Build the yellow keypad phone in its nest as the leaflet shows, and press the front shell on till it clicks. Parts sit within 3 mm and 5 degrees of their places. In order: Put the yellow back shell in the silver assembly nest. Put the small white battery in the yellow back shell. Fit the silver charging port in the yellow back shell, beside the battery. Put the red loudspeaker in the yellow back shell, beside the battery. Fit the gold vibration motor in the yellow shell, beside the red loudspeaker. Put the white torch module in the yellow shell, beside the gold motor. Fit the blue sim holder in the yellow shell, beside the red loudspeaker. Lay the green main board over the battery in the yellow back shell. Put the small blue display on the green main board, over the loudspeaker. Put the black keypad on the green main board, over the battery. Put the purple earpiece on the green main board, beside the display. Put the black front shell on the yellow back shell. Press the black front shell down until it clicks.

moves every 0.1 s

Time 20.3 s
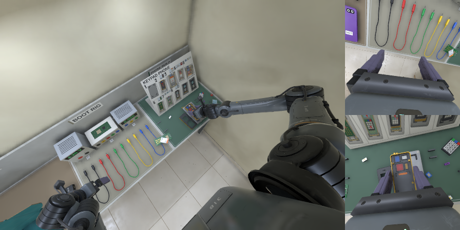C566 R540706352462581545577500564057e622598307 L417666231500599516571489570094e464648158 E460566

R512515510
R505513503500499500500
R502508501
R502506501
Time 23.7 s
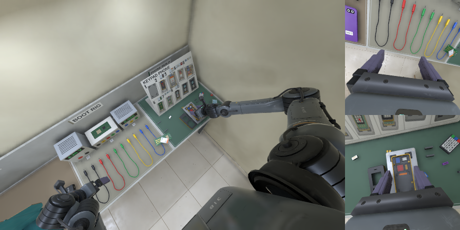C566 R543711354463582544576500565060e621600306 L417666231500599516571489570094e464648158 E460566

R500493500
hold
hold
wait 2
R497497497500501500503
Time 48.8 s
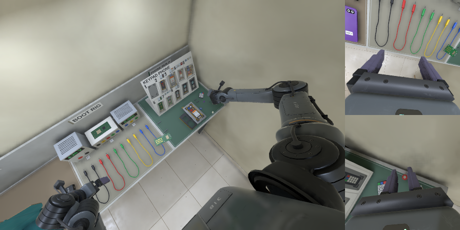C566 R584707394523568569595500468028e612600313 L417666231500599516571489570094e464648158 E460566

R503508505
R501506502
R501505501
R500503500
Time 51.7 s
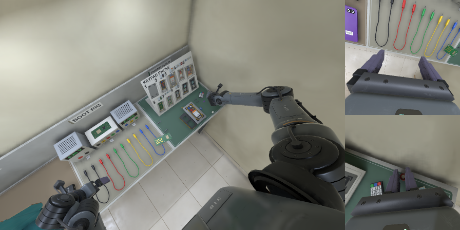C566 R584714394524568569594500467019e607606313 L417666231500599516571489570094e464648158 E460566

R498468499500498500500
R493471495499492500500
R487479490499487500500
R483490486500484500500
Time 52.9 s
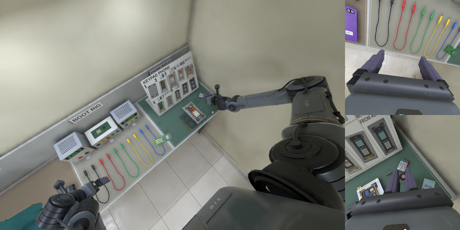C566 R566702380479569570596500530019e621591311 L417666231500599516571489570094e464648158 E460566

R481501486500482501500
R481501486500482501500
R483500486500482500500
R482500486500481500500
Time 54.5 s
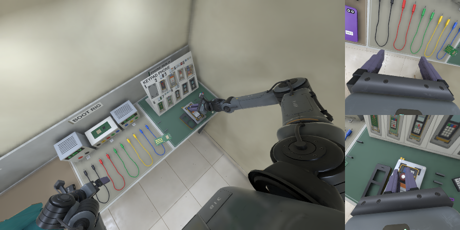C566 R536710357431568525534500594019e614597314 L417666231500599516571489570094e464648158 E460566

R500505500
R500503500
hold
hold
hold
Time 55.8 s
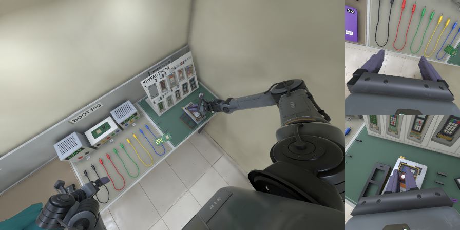C566 R536713357431568525534500594019e613599314 L417666231500599516571489570094e464648158 E460566

R501504500
hold
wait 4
R499500500500500500503
hold
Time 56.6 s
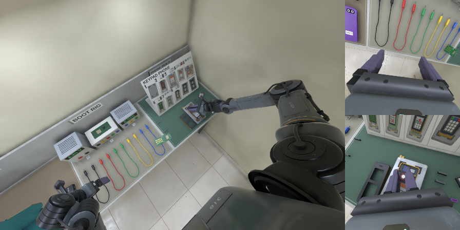C566 R537714357431568525534500594019e612600314 L417666231500599516571489570094e464648158 E460566

hold
hold
hold
hold
R500495500
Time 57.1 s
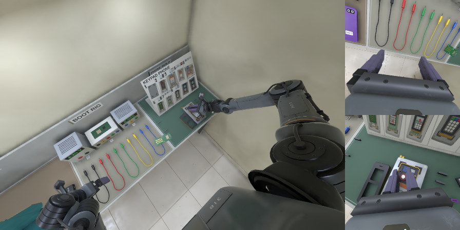C566 R536713357431568525534500594022e612600314 L417666231500599516571489570094e464648158 E460566

R500490499
R501487500
R501488501
R500493501
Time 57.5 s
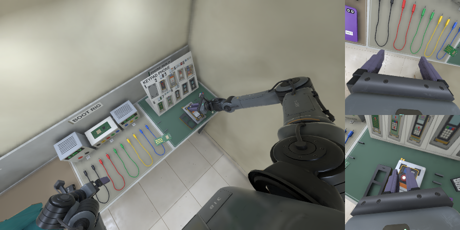C566 R537708357431568525534500594022e615596314 L417666231500599516571489570094e464648158 E460566

hold
R500500499
hold
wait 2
R498498502499502498506
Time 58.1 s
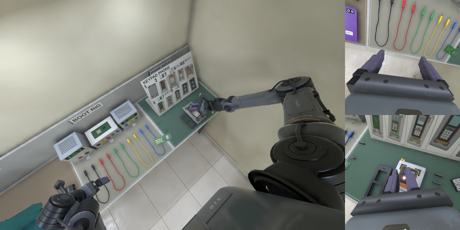C566 R537708357431568525534500594022e615595314 L417666231500599516571489570094e464648158 E460566

R495495503498505496500
R492495505497509493500
R490498506495512490500
R489500506494513489500
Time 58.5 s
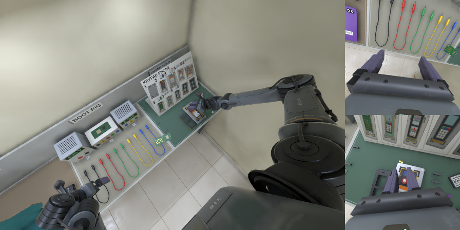C566 R534707359442576529546501589028e614593315 L417666231500599516571489570094e464648158 E460566

R489500506494514489500
R490501506493514489500
R490501507492514489500
R490501506492514490500
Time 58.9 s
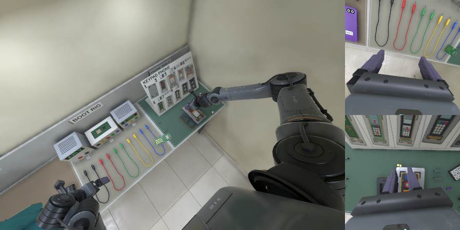C566 R529707362462587531564500577028e607595319 L417666231500599516571489570094e464648158 E460566

R490501506492513490500
R490502505491513491500
R489501506490514492500
R490503506490513492500
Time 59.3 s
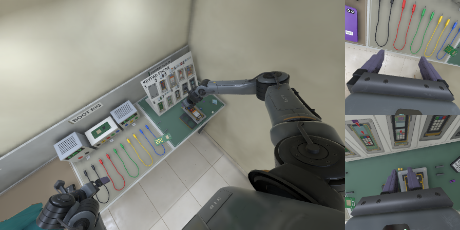C566 R525708364478594526576501564028e595598323 L417666231500599516571489570094e464648158 E460566

R491505506491512492500
R492507504493508495500
R495509502496504498500
R499509501
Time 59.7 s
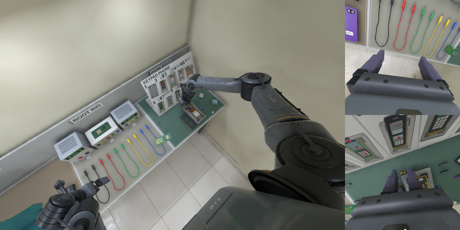C566 R521710366490598516586501552028e583602324 L417666231500599516571489570094e464648158 E460566

R500507500
hold
hold
hold
hold
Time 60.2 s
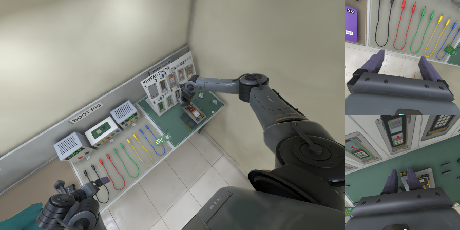C566 R521712366490598516586500552028e582603324 L417666231500599516571489570094e464648158 E460566

hold
R499504500500500500495
R499508500
R499511500
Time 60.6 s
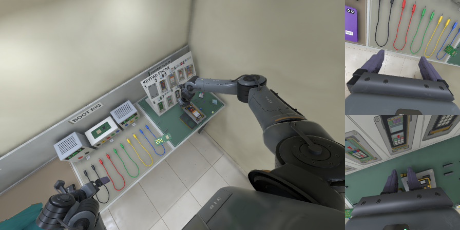C566 R521714366490598516586500552023e581603324 L417666231500599516571489570094e464648158 E460566

R499511500
R499510500
R499508500500499500500
R500505500
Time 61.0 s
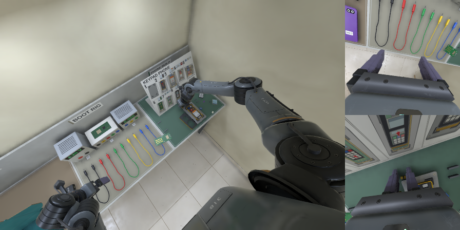C566 R520718366490598516585500552023e579606323 L417666231500599516571489570094e464648158 E460566

hold
hold
hold
R500500500500500500491
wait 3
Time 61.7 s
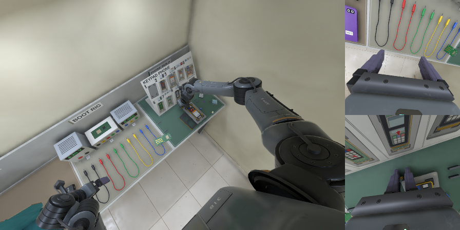C566 R520719366490598516585500552016e578606323 L417666231500599516571489570094e464648158 E460566

hold
hold
R500500500500500500497
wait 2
R500494500
R500487500
R502477500500498500500
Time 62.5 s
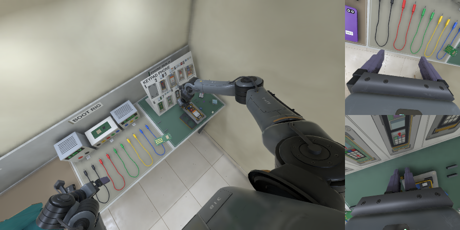C566 R520716366490598516585500552016e580605324 L417666231500599516571489570094e464648158 E460566

R503471500500495500500
R504476499500489500500
R505487497499484501500
R507495496499482501500
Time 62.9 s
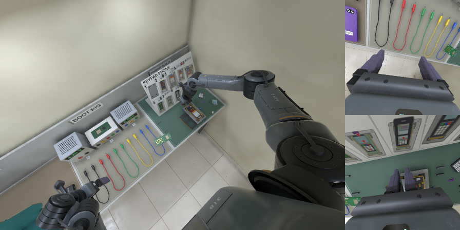C566 R522706365487598514576501565016e586599325 L417666231500599516571489570094e464648158 E460566

R507498497499481501500 L500500500
R507500497499481501500
R507501496499482501500
R506500496499482501500
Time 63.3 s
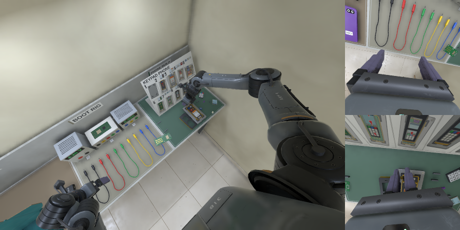C566 R525706364482598508555503584016e590596325 L417666231500599516571489570094e464648158 E460566

R507500497499481500500
R507500498499481500500
R506500497499482500500
R507501497499482500500
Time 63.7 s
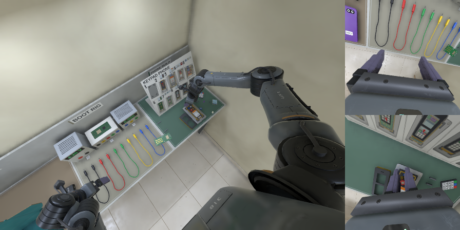C566 R528706363481598502532504595016e591595326 L417666231500599516571489570094e464648158 E460566

R507500497498482501500e498494503
R507500497498482500500
R507500497499482500500
R506500496499482500500
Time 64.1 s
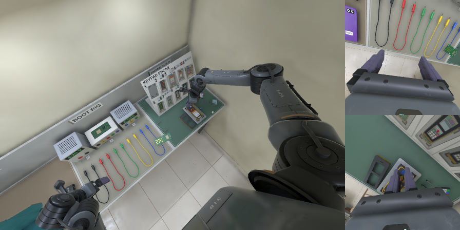C566 R531706361481598494501506600016e589592327 L417666231500599516571489570094e464648158 E460566

R507500496499481500500
R506500497499481500500
R507500497499482500500
R507500497499482499500
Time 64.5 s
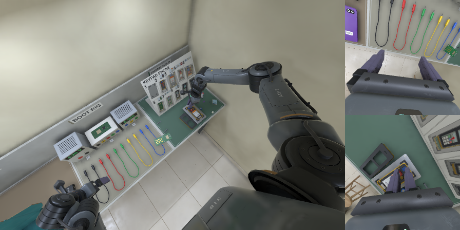C566 R534706360483598488476508597016e588591328 L417666231500599516571489570094e464648158 E460566

R507500497499482499500
R506501497499482499500
R507503496499482499500
R508509497499484499500
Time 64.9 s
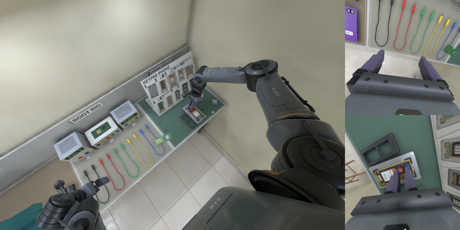C566 R537707358489598482447509584016e584591329 L417666231500599516571489570094e464648158 E460566

R507514497499487500500
R504513497499493500500
R503510498500497500500
R501507500
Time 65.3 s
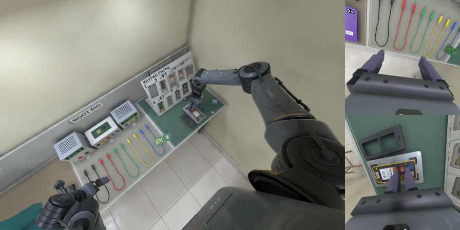C566 R539712357492598480437510577016e580593329 L417666231500599516571489570094e464648158 E460566

R501505501
R500503500500500500500
hold
hold
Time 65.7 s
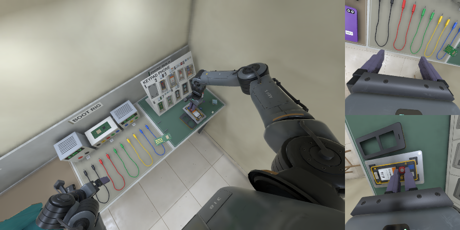C566 R540713357492598480436510576016e580594328 L417666231500599516571489570094e464648158 E460566

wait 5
R500501500
R500502500
R500502500
R501503500
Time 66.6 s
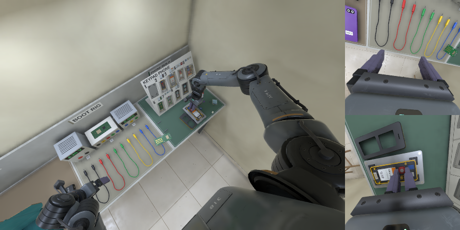C566 R540714357492598480436510577016e579595328 L417666231500599516571489570094e464648158 E460566

R501503500
R500502499
hold
hold
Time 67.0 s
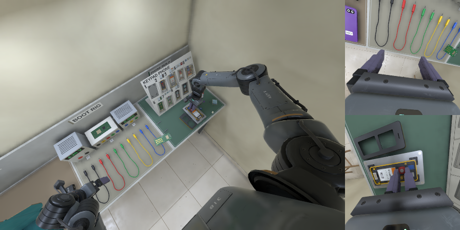C566 R540715357492598480436510577016e579595328 L417666231500599516571489570094e464648158 E460566

hold
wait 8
R500500499
hold
hold
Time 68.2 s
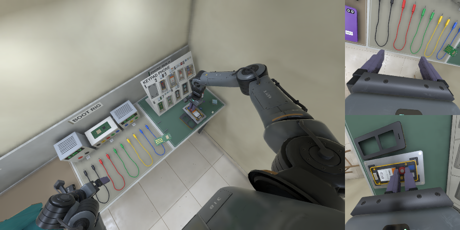C566 R540715357492598480436510577016e579595328 L417666231500599516571489570094e464648158 E460566

R501501500
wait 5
R500500500500500500503
hold
hold
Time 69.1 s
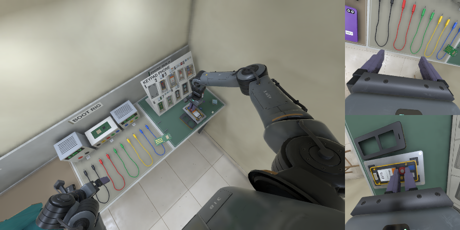C566 R540715357492598480436510576016e579595328 L417666231500599516571489570094e464648158 E460566

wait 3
R500500500
hold
hold
R500495500
R500490500
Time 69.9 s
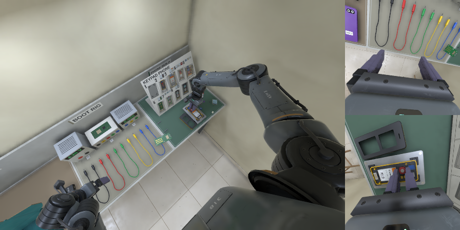C566 R540715357492598480436510576019e580594328 L417666231500599516571489570094e464648158 E460566

R500487501
R500488500
R500493500
hold
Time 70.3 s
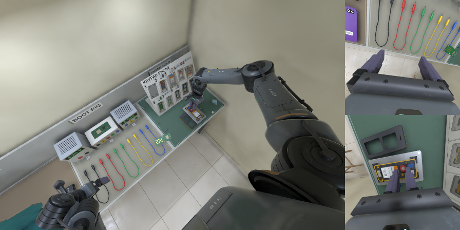C566 R540709357492598480436510576019e582591329 L417666231500599516571489570094e464648158 E460566

hold
hold
hold
R503496499500501500509
R507492499499504501500
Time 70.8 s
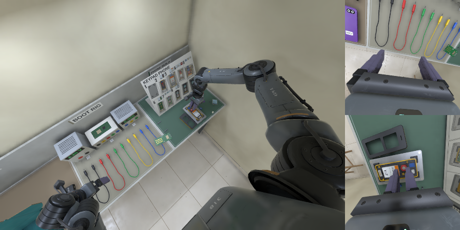C566 R541708357491598480437510577019e583591329 L417666231500599516571489570094e464648158 E460566

R513492500498510503500
R518493499498514505500
R519496498498516506500
R518498499498517507500
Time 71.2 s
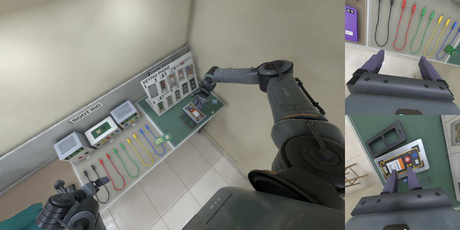C566 R547706356481596480452509587028e595589326 L417666231500599516571489570094e464648158 E460566

R517499499499516507500
R517500499499516507500
R518500499499517507500
R518500499500517507500
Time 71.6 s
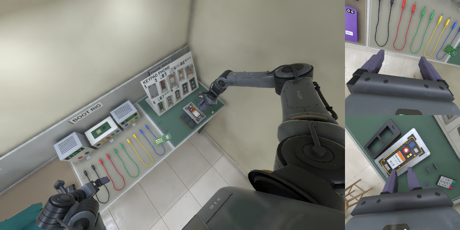C566 R556706356465593486478506597028e608587321 L417666231500599516571489570094e464648158 E460566

R518499499501516507500
R517500499501516507500
R517500499501517507500
R518500499501517507500
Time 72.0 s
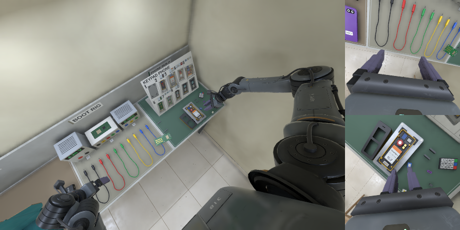C566 R563706355454589498503504600028e619584315 L417666231500599516571489570094e464648158 E460566

R518499499502516506500
R518500499503516506500
R518500499503517506500
R518501498503516506500
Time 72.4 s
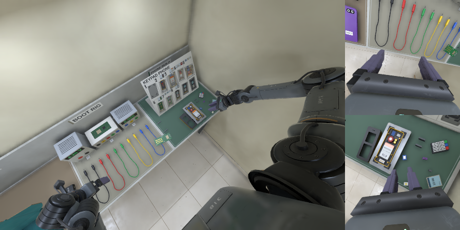C566 R572705355447584514527501596028e625581311 L417666231500599516571489570094e464648158 E460566

R518505499503514506500
R516509499503512505500
R511509499502507503500
R506508499501503501500
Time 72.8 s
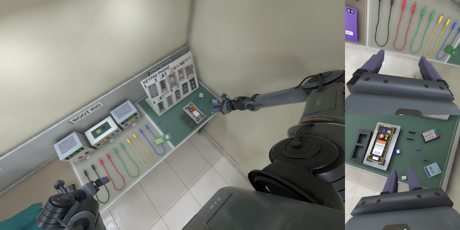C566 R578709355445580524541500591028e627582309 L417666231500599516571489570094e464648158 E460566

R502507500
R501506500
R500503500
hold
hold
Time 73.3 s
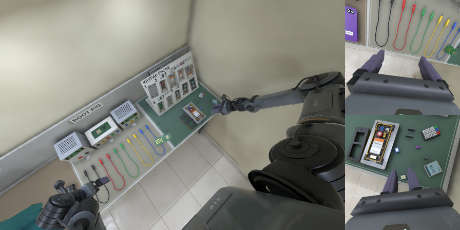C566 R578711355445580525541500591028e626584309 L417666231500599516571489570094e464648158 E460566

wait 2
R500504499500500500495
R499508498
R499511498
R500512499500499500500
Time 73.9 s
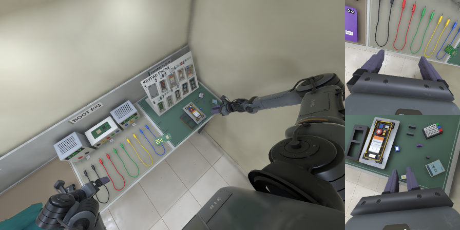C566 R578714354445580525541500591023e625587309 L417666231500599516571489570094e464648158 E460566

R500511499
R500508500
R500505500
hold
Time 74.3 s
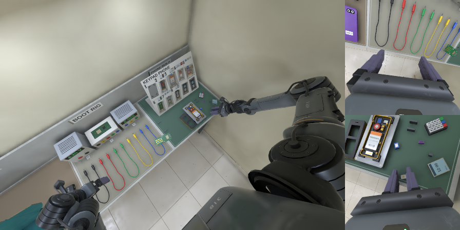C566 R578717354445580524540500591023e624590309 L417666231500599516571489570094e464648158 E460566

hold
hold
R499500500500500500489
hold
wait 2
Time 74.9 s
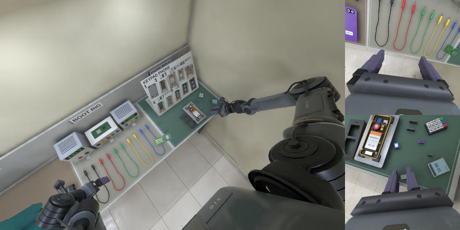C566 R577717354445580524540500591016e624590309 L417666231500599516571489570094e464648158 E460566

hold
hold
hold
R501500500500500500497
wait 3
R500495500
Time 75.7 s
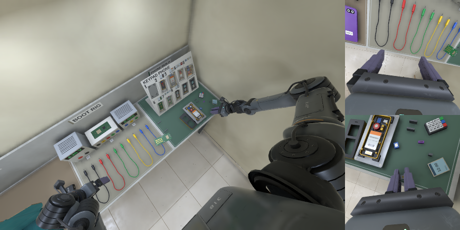C566 R578717354445580524540500591014e624590309 L417666231500599516571489570094e464648158 E460566

R499488500
R499478501
R496471502500502500500
R482473506501507499500
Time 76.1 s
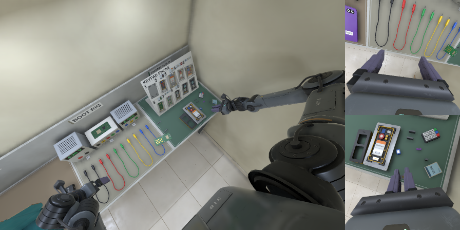C566 R576707355446580526543500590014e627583308 L417666231500599516571489570094e464648158 E460566

R465480510501511499500
R454490512501514499500
R452498514502515499500
R451501513502516499500
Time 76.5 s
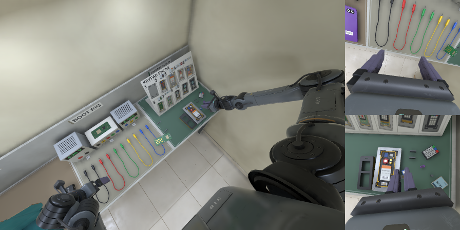C566 R556704360454580539561497579014e625583310 L417666231500599516571489570094e464648158 E460566

R453502513502516499500e477519513
R456504513502514499500e474521513
R463509512501511499500
R476514506500507499500
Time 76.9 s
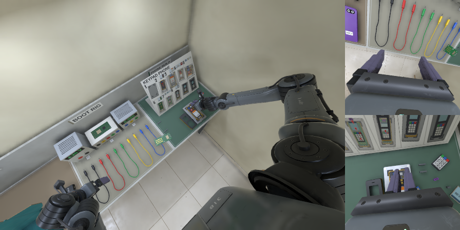C566 R538706365464580548575495566014e614593315 L417666231500599516571489570094e464648158 E460566

R487515503
R495512501500501499500
R498508501
R499506501
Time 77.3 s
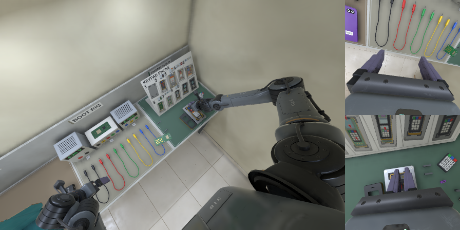C566 R536711366466580549576494564014e610598316 L417666231500599516571489570094e464648158 E460566

R500505500
hold
R500501500
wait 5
R500501500
